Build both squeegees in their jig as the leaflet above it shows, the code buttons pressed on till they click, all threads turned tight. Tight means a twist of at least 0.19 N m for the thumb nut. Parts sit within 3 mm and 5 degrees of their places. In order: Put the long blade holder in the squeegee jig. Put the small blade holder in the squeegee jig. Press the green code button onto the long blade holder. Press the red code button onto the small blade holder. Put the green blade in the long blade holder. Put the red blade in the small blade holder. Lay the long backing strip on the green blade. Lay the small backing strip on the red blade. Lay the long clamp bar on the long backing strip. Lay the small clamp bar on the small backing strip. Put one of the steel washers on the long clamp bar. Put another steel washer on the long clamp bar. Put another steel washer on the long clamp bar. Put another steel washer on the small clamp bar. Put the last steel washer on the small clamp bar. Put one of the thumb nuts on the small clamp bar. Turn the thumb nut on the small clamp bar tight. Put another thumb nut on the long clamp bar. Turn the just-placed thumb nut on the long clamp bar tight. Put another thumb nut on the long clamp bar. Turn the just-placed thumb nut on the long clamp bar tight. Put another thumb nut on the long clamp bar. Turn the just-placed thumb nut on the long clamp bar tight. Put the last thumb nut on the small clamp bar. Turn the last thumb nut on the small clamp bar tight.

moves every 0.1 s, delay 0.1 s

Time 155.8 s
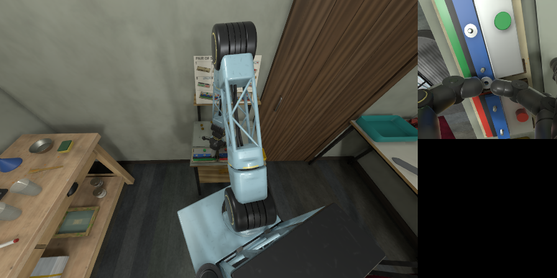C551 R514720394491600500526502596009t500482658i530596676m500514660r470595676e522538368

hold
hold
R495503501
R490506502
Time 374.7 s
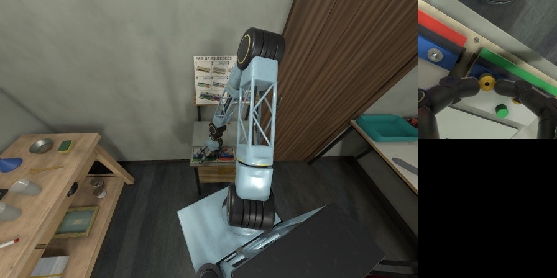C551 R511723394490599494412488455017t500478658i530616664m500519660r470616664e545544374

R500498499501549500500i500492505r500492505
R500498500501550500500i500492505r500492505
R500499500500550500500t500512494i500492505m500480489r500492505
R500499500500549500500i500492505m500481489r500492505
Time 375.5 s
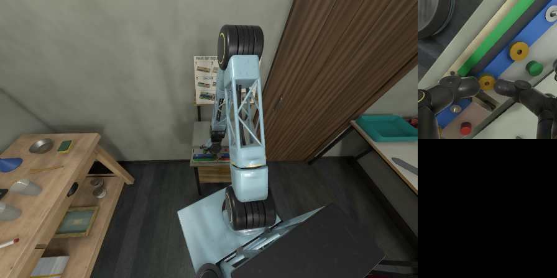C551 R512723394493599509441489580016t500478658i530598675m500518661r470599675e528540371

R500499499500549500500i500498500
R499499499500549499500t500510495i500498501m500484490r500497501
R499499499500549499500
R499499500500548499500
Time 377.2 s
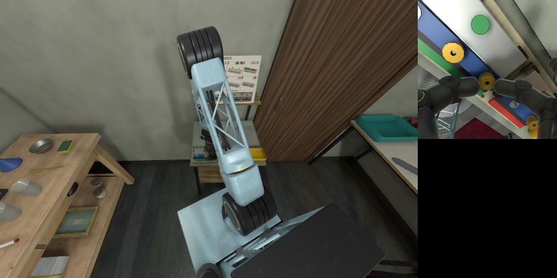C551 R512723394508599508569489572018t500478658i530594676m500519661r470594676e499541363

Rt500497500i500520489r500517491
Ri500520488r500521488
Ri500515489m500501499r500517488
Ri500511491r500512491
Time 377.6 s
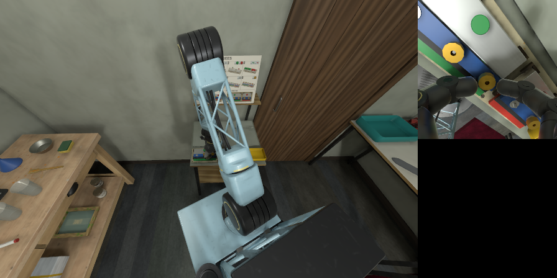C551 R512723394508599508569489572024t500475658i530615665m500523661r470615665e499541363

R500501499500488500500
R501502499500472500500t500501500i500504496r500505496
R502501501500461500500i500502498r500503497
R501500501500455500500
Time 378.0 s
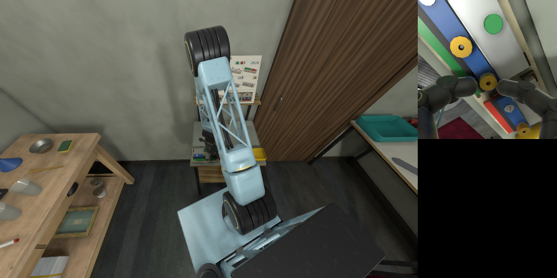C551 R512723393506599510548489587024t500475658i530623658m500523660r470623659e504541365

R500500501500451501500r500503497
R501500501500450501500
R502499501500450501500
R500499500500451501500
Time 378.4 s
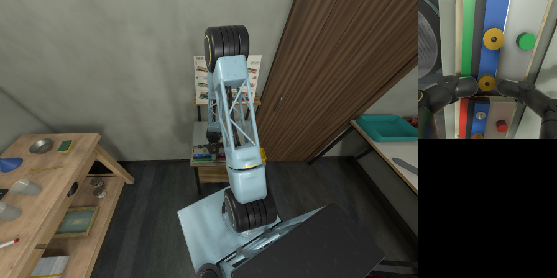C551 R512723394498599511481489598024t500476658i530624657m500523660r470622660e517541369

R500500500500451501500
R501500500500451501500
R500500500500451501500
R500500501500451500500
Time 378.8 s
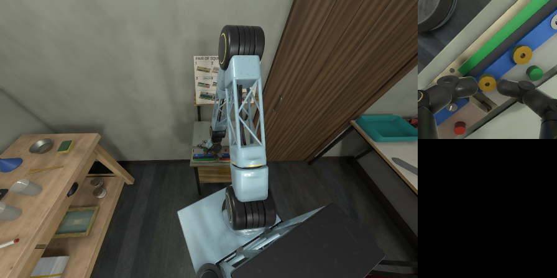C551 R512723393491599507421488561024t500476658i530624657m500523660r470622659e528541371

R501500501499451500500
R500500500499451500500
R500500500499451501500e525506505
R500500500500450501500
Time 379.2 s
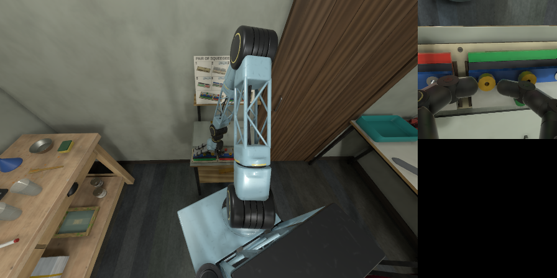C551 R511723393489599499401489494024t500476658i530624657m500523660r470622659e538542373

R500500500500457501500t500503500m500497500r500503498
R500500501500476500500t500505500m500495500
R500500500
Rt500504500m500495500
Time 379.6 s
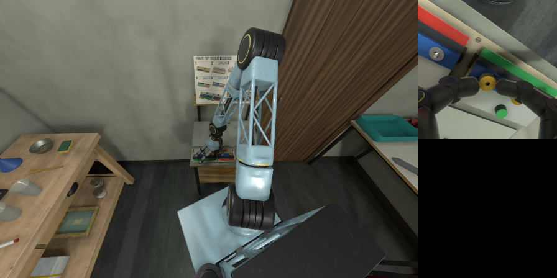C551 R511723394490599494415489448018t500478658i530624657m500520660r470624658e545544374

Rt500499500m500499500
Rt500501498i500498502m500496498r500498502
R500500499500506500500t500502498i500496503m500495497r500494505
R500499500500522500500t500504498i500495504m500493497r500493506
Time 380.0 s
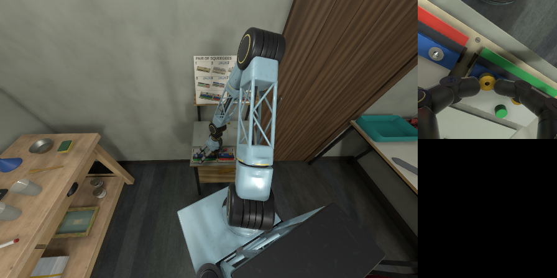C551 R511723393490599494414489449016t500479658i530623658m500518660r470624658e545544374

R500498500500536500500i500495505m500492497r500492506
R500498500500542500500t500505498i500496504m500491496r500493505
R500499500500542500500t500506497i500493505m500490495r500493505
R500499500500542500500t500507497i500495503r500494504
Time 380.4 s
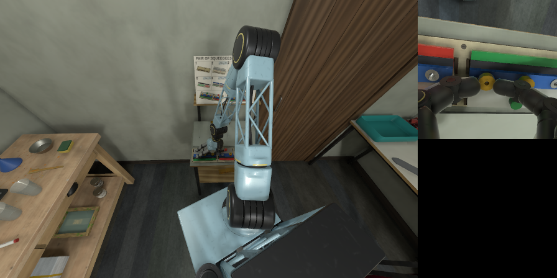C551 R511723394488599499401488497015t500479658i530618663m500517661r470614665e541543373

R500499500500542500500i500495504m500489494r500494504
R500499500500542499500t500508496i500493505m500488493r500495504
R500499500500542499500i500492505m500487493r500494504
R500499500500542499500t500509495i500495503m500486492r500494503
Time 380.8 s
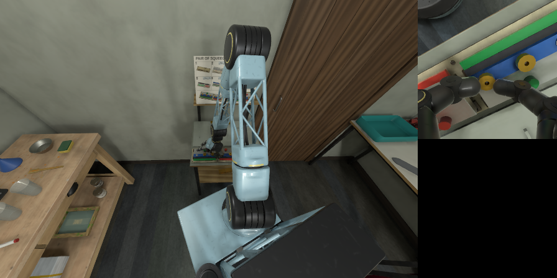C551 R511723394490599506417489554015t500479658i530610668m500518661r470608670e533541372

R500499500501535500500i500495503m500485492r500496502
R500499500501520500500t500510495i500493504m500484491r500495503
Rm500485491r500494503
Rt500509495i500495503r500494503
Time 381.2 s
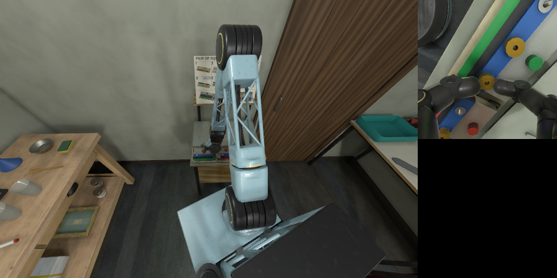C551 R512723394493599510445488582015t500479659i530602673m500518661r470602673e526540370

Ri500496502
R500499500500506500500m500486492r500497501
R500500500500519500500r500497501
R500500500500531500500i500498501
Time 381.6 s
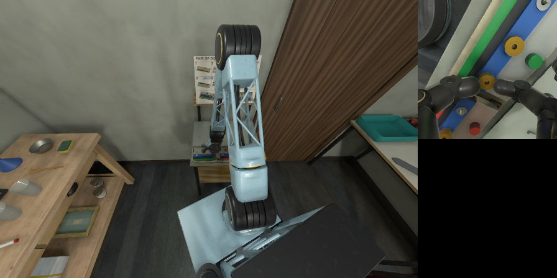C551 R512723394494599510449488585016t500479659i530598675m500518661r470596676e525540370

R499500499500536500500
R499500499500537500500
R499500500500537500500
R500501500500532500500
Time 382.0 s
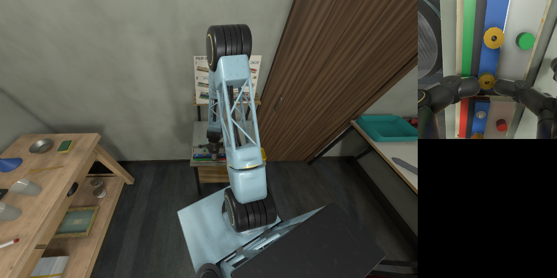C551 R512723394499599511496489599016t500479658i530596676m500518661r470595676e519540369

R500501500500518500500i500499500m500485491
R500500500500506500500
hold
hold
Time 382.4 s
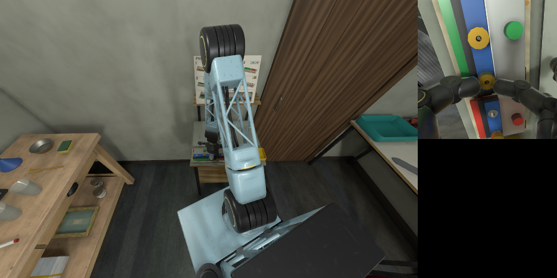C551 R512723394502599511519489598015t500479658i530595676m500517661r470595676e514540368

R499500500500516499500
R499500500500533499500
R498500500500541499500
R499500500500538500500
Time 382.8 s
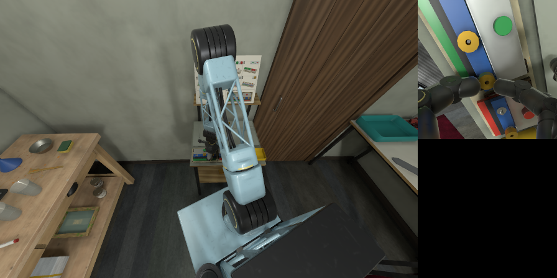C551 R512723393505599510545489588016t500479658i530595676m500518661r470595676e508540366

R500500501501525500500
Ri500499500m500483490
hold
hold
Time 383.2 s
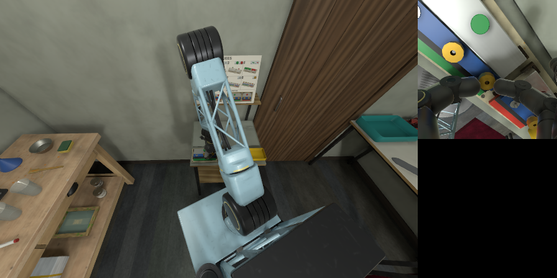C551 R512723394508599508569489571016t500479658i530594676m500518661r470595676e499541363

Rt500505498m500491495
Rt500501500i500501500m500499500
Rt500499500m500501500
hold
Rt500498500m500502500
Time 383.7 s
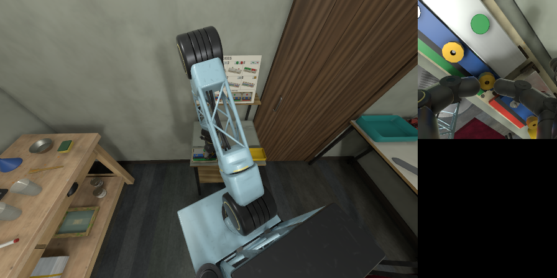C551 R512723394508599509569488572016t500478658i530595676m500518661r470595676e498541363

Rt500498500m500502500
Rt500495500m500504500
Rt500497500i500512494r500512494
Rt500499499i500517491m500502499r500517491
Ri500517490r500517490
R500501499500492500500t500501500i500515489r500516489
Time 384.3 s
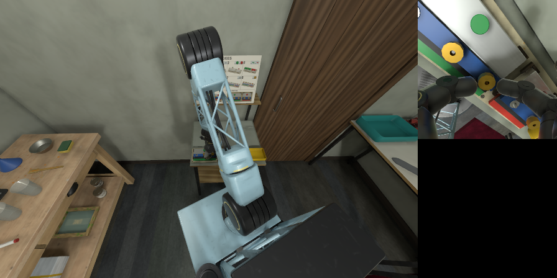C551 R512723394508599509569488571025t500474658i530605672m500523661r470604672e498541363

R500502499500476500500i500513490r500513490
R501502500500464500500i500510492r500510492
R501500501500456500500i500506495r500506495
R500500501500452501500r500504497
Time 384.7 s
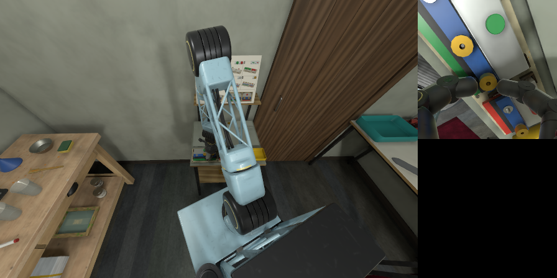C551 R512723393506599510546488588024t500475658i530622660m500523660r470621660e506541366

R500499501499450501500
R502500501499450501500i500501499
R501500501500451501500
R500500500500451501500
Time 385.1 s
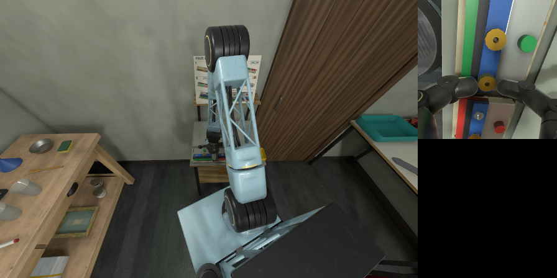C551 R512723394498599511477489597024t500475658i530624657m500523660r470625657e519540369

R501499500500451501500
R500500500500451501500
R501500501500451501500
R501500501500451500500
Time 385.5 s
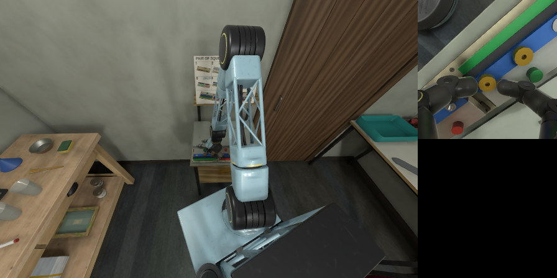C551 R511723394491599507419488558024t500475658i530624657m500523660r470625657e530541372

R500500500500451500500
R499500499499451500500
R500500501499451500500e525507506
R501500501499454501500t500502500m500498500
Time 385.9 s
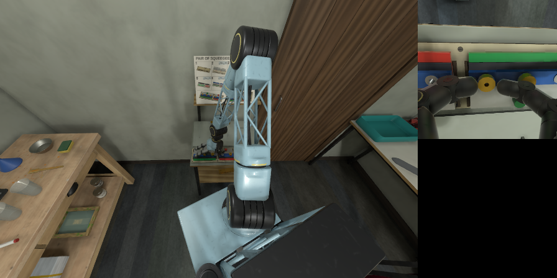C551 R511723393489599499401489490024t500475658i530625657m500523660r470625657e540543373

R500500500500470501500t500505500m500495500
Rm500495500
Rt500504500m500495500
Rt500499500m500499500
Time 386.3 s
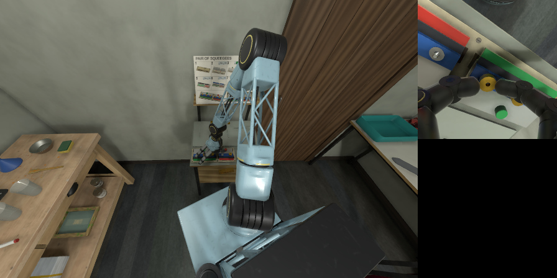C551 R511723393490599494415489448017t500479658i530625657m500519660r470625657e547545375

Rt500502498i500498502m500495497r500497502
R500500500500503500500i500495504r500495504
R500499500500517500500t500503498i500494505m500494497r500494505
R500498500500532500500i500494505
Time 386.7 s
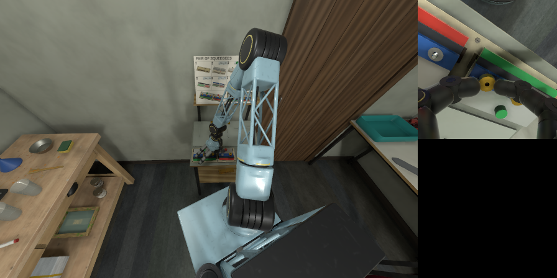C551 R511723393490599494414488450016t500479658i530623658m500518660r470622659e547545375

R500499500500541500500i500495504m500493497r500495504
R500499500500543500500t500504498i500495504r500495504
R500499500500543500500t500505498i500496503m500492496r500495504
R500500500500542499500i500496503m500491496r500495503
